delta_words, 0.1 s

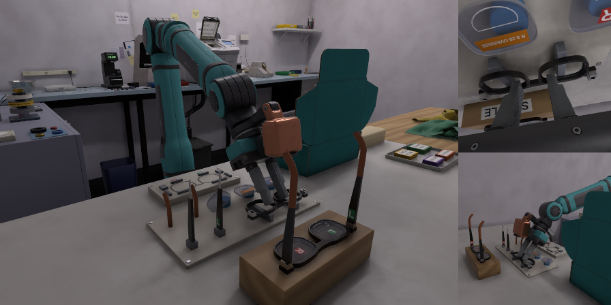R 89 265 522, 36 80 -48, 79 0 61, 32. Camera 304, 0 32 95, 100 0 0

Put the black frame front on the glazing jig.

R down 3
